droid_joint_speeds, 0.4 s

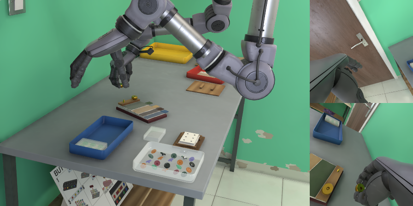R joints -5 30 85 58 -54 -51, 410 -408 84, 0 -1 -100, 80 60 -1, 17, tips 15 29 124, 22 61 125, 5 62 125, -12 43 56, -28 40 51. L joints -4 7 133 5 -91 5, 415 289 318, 0 0 -100, -100 0 0, 96, tips 15 12 123, 26 -105 124, 5 -106 125, -16 -106 122, -40 -102 103. Torso joints 742. Base. Camera 308 1234 626, -3 -94 -35, -100 0 6

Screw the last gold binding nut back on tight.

[0.36, -0.16, -0.28, 0.13, -0.83, -1.15, 0.97, 0.000, 0.000, 0.000, 0.000, 0.000, 0.000, 0.000, 0.000, 0.000, 0.000, 0.000, 0.000, 0.000, 0.000, 0.000, 0.00, 0.00, 0.00, 0.00, 0.00, 0.00, 0.00, 0.000, 0.000, 0.000, 0.000, 0.000, 0.000, 0.000, 0.000, 0.000, 0.000, 0.000, 0.000, 0.000, 0.000, 0.000, 0.000, 0.000, 0.000, 0.000]
